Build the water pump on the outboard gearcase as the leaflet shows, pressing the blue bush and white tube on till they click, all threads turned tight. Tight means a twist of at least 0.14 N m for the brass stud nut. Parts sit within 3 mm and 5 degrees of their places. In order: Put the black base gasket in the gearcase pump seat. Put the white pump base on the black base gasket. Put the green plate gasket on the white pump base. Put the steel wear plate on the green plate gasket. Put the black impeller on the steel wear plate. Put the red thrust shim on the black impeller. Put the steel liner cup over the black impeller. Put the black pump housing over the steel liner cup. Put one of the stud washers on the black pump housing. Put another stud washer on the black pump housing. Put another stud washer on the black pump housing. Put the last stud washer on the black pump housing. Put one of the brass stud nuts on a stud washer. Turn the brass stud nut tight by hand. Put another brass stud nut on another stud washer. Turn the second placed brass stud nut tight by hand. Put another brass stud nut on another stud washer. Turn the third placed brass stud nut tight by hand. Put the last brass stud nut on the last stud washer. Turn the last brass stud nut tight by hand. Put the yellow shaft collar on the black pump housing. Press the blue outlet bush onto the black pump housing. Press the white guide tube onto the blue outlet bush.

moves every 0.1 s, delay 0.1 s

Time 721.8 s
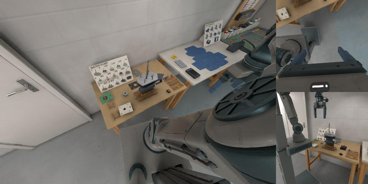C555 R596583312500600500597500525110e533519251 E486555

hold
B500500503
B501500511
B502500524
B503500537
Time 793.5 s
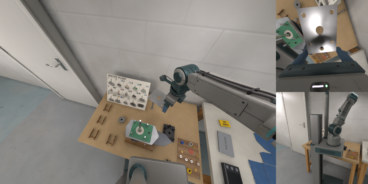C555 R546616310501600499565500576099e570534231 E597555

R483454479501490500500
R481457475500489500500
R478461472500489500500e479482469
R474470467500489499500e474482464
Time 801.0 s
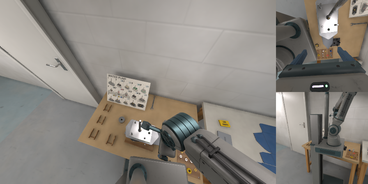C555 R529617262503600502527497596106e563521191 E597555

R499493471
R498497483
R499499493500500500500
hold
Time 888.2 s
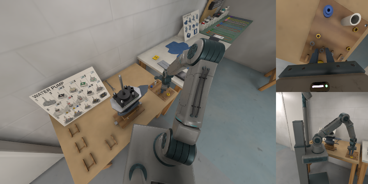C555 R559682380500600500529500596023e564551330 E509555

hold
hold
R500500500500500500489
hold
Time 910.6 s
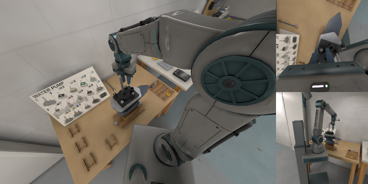C555 R485602341500600501591500459024e535518273 E509555

R541498529500505500500
R544507529500504500500
R544513527500504500500
R543518526500504500500
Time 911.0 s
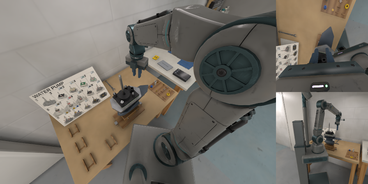C555 R502601352500600500589500454024e537518275 E509555

R543520525501505500500
R543521524501505500500
R543522523500504500500
R542523523500504500500
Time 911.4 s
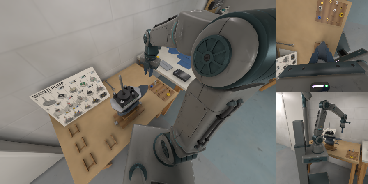C555 R520610363500600500585501448024e538519282 E509555

R541524523500505500500
R541525522500505499500
R541526522500504499500
R540528522501504500500
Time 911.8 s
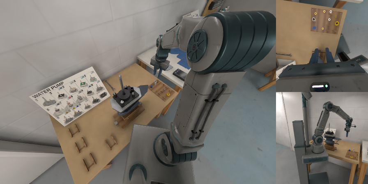C555 R537620372500600500582500442024e540522292 E509555

R538530522501504500500
R537531521500505500500
R536533521500505500500
R535535519501504500500
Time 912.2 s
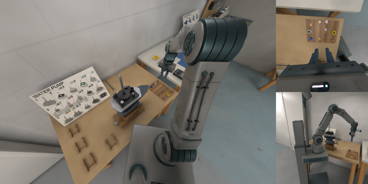C555 R554633382500600499578500437024e544528305 E509555

R533537518501504500500
R530539518500504500500
R528541517500505500500
R527542516501505499500
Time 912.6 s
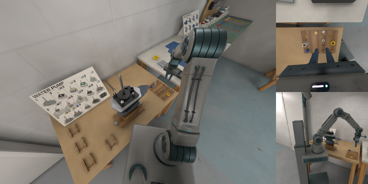C555 R567649389499600499574500433024e550537319 E509555

R524543514501504499500
R519546512500504500500
R512543508500503500500
R505534503
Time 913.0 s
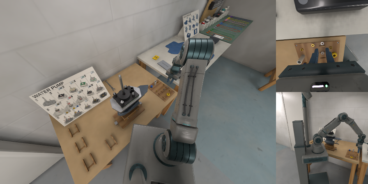C555 R576668395500600499569500428024e555550331 E509555

R501521500
R500510499
R500502500
hold
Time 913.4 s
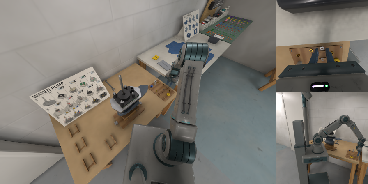C555 R577676395500600500569500428024e557556336 E509555

R500499500
hold
hold
R500503500
R500507500
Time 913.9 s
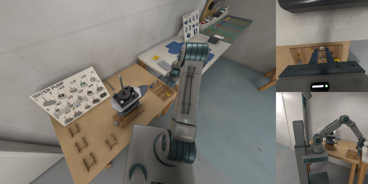C555 R577676396500600500569500428024e557556336 E509555

R500512499
R500516499
R500515499
R500511500
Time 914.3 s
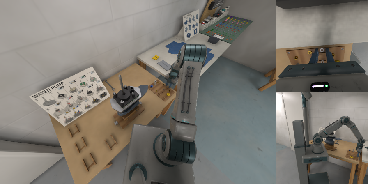C555 R577682395500600500569500428024e558558338 E509555

R500506500
R500504500
R500502500
hold
hold
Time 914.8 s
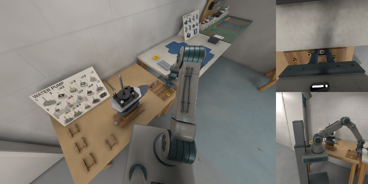C555 R577684395500600500569500428024e558561339 E509555

R500502500500500500489
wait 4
R500502500500500500497
hold
hold
R500493500
R499483499
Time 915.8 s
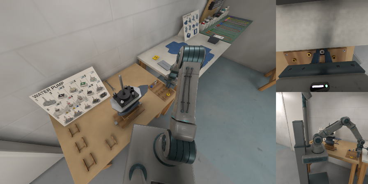C555 R577684396500600500569500428015e558561339 E509555

R497471498
R492464496
R482459493
R473457488500499501500
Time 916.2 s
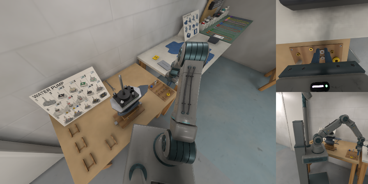C555 R576673395500600500569500428015e556554334 E509555

R468456486500494500500
R467458485500489500500
R465459485499485500500
R465460484499483500500
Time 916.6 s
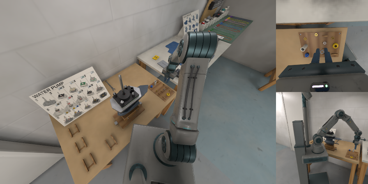C555 R563655389500600501575500433015e549540323 E509555

R464462483499482500500
R462464482500482500500
R461465482500482500500
R460466481499483501500
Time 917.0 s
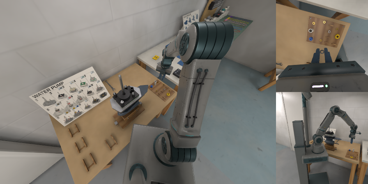C555 R548639382500600500589500455015e543530309 E509555

R460467481499483500500
R459469480500482500500
R458470480500482500500
R458470480500482500500
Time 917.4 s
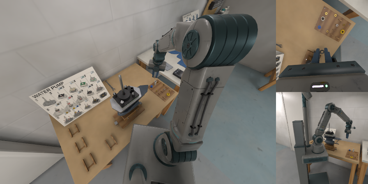C555 R531625374500600500598500479015e540524297 E509555

R458471480499482500500
R457473478499483501500
R457474478500483501500
R457475477500482500500
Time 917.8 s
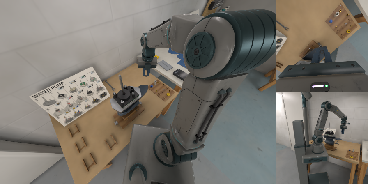C555 R513613365500600500600500505015e537521287 E509555

R456477475500482500500
R456480473499483500500
R456482471499483500500
R456486470500482500500
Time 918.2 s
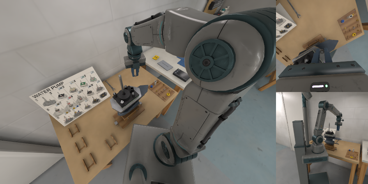C555 R494603354500600500595500530015e535519281 E509555

R457491468500482501500
R458495465500482501500
R460500462500483500500
R464504461500483500500
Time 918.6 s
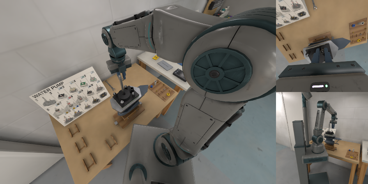C555 R476599341500600500584500554015e533518277 E509555

R478509467499483500500
R493514475499484500500
R501515485500490501500
R502513492500495501500
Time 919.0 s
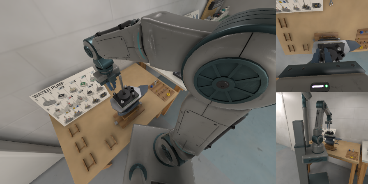C555 R466602327501600500568500573015e532518274 E509555

R501508497
hold
hold
hold
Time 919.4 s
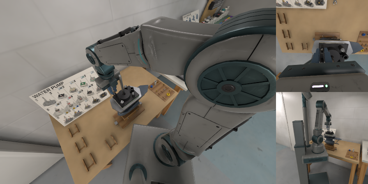C555 R466606325500600500565500576015e532518273 E509555

R500500500
R500502500
hold
R500502500
hold
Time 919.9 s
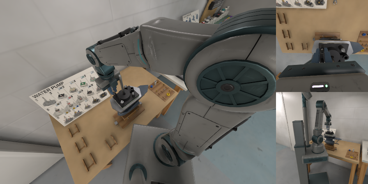C555 R466607324500600500565500576015e532518274 E509555

R500501500
hold
hold
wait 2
R501501500
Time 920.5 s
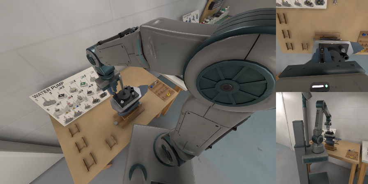C555 R466607324500600500565500576015e532518274 E509555

R501501501
hold
R500500500
hold
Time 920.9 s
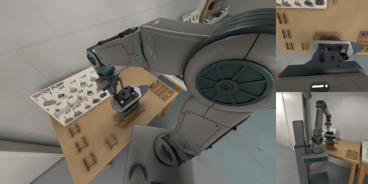C555 R466607325500600500565500576015e532518274 E509555

R500501500
hold
hold
hold
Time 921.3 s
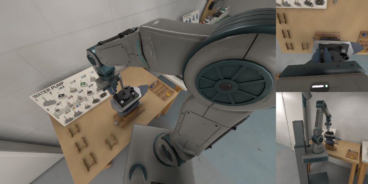C555 R466607325500600500565500576015e532518274 E509555

hold
R500501500
R500503500
R500504500
R500505500
R501504499
